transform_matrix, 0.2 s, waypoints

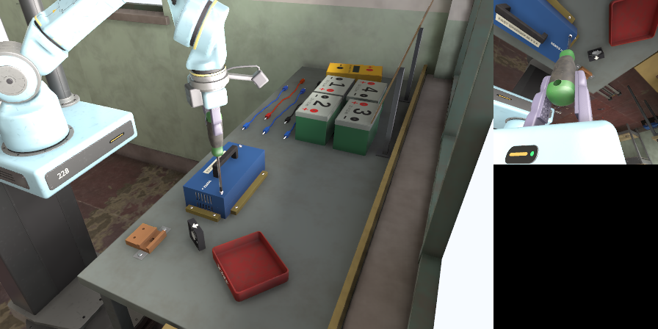R 562 45 235, 2 4 -100, 78 -62 -1, 29. Camera 916 -495 582, -39 73 -56, 89 45 -4
matrix: 0.624 0.781 0.022 0.562 0.780 -0.625 0.038 0.045 0.043 -0.007 -0.999 0.235; gripper: 0.029

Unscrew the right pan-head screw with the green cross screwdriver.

matrix: 0.175 0.984 0.001 0.568 0.984 -0.175 0.035 0.051 0.034 -0.005 -0.999 0.231; gripper: 0.020
